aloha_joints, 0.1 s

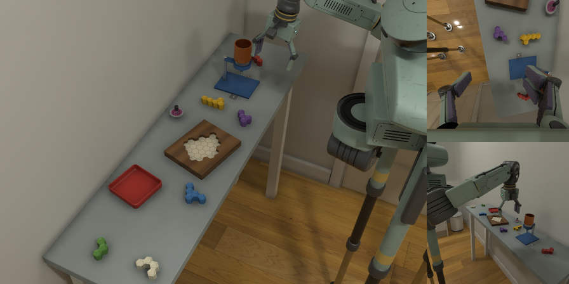R joints 118 102 -64 113 114 -100 115, 466 -337 192, 15 4 -99, 91 -39 12, 101. Torso joints 618. Base. Camera 410 905 1091, 13 -69 -71, -98 -19 0
[2.058, 1.786, -1.114, 1.970, 1.998, -1.737, 2.008, 0.84, 0.618, 0.000, 0.000, 0.000]

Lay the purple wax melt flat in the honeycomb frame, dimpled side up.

[2.002, 1.785, -1.165, 2.052, 1.976, -1.690, 1.917, 0.51, 0.619, 0.000, 0.000, 0.000]
